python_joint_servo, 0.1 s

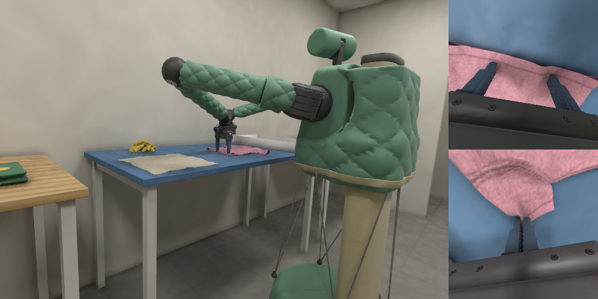R joints 103 32 -116 90 101 -71 53, 862 -141 820, 0 0 -100, 0 100 0, 3. L joints 107 36 -118 116 -86 68 -13, 671 90 817, 0 0 -100, 100 0 0, 87. Torso joints 550. Base. Camera -431 1152 1040, 71 -69 -14, -69 -72 4
right.servo_j([1.791, 0.560, -2.016, 1.566, 1.761, -1.245, 0.934])
right.gripper.move(0.003)
left.servo_j([1.864, 0.625, -2.059, 2.030, -1.499, 1.188, -0.232])
left.gripper.move(0.087)
torso.move(0.550)
base.move(0.000, 0.000, 0.000)

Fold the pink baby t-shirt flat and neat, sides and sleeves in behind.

right.servo_j([1.792, 0.560, -2.017, 1.567, 1.760, -1.245, 0.934])
right.gripper.move(0.000)
left.servo_j([1.875, 0.627, -2.047, 2.026, -1.480, 1.203, -0.242])
left.gripper.move(0.084)
